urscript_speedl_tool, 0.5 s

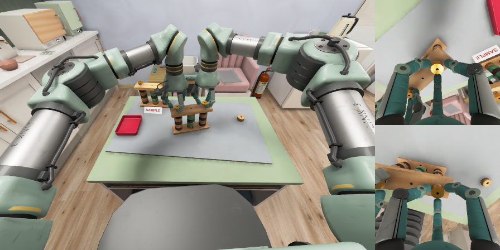R 76 367 485, 0 100 0, 100 0 -9, 32, tips 0 -24 146, 22 12 146, -20 12 146. L -45 366 457, 0 100 0, -100 0 10, 33, tips 0 24 146, 21 -12 146, -22 -12 146. Base. Camera 535, 0 73 69, 100 0 0

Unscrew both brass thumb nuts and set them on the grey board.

speedl(in_tool([-0.002, -0.001, 0.000, -0.01, -0.01, 2.06]), a=5) # right
rq_move(193) # right
set_thumb([0.000, 0.000, 0.000]) # right
set_index([0.001, 0.002, 0.000]) # right
set_middle([-0.003, 0.001, 0.000]) # right
speedl(in_tool([0.000, -0.002, 0.000, 0.00, -0.01, 2.07]), a=5) # left
rq_move(192) # left
set_thumb([0.000, 0.002, 0.000]) # left
set_index([0.004, -0.001, 0.000]) # left
set_middle([-0.001, -0.002, 0.000]) # left
set_base([0.000, 0.000, 0.000])
